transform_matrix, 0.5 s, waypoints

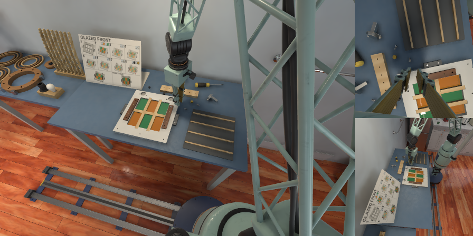R 599 354 942, -1 -1 -100, -94 35 0, 23. Base. Camera 50 226 1582, 55 14 -82, 24 -97 0
matrix: -0.347 -0.938 -0.008 0.599 -0.938 0.347 -0.013 0.354 0.015 0.003 -1.000 0.942; gripper: 0.023
base: 0.000 0.000 0.000

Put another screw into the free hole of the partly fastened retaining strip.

matrix: -0.138 -0.990 -0.001 0.609 -0.990 0.138 -0.034 0.327 0.034 -0.004 -0.999 0.918
